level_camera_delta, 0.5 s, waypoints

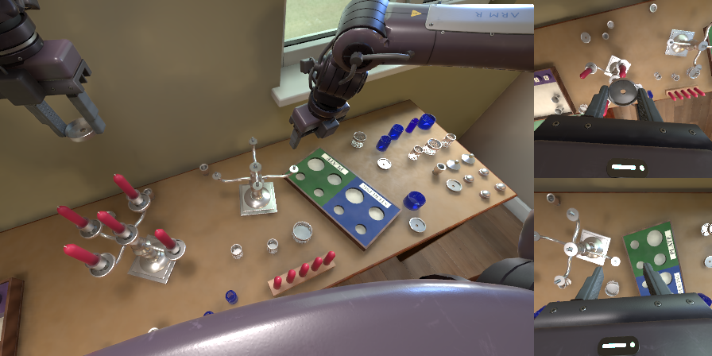R 97 449 415, -12 97 22, 88 0 48, 62. L -294 282 285, 0 100 0, 99 0 12, 46. Base. Camera 1499, 0 83 55, 100 0 0

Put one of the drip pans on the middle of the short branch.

R502499499500500500500 L502499499500500500492 B505436363
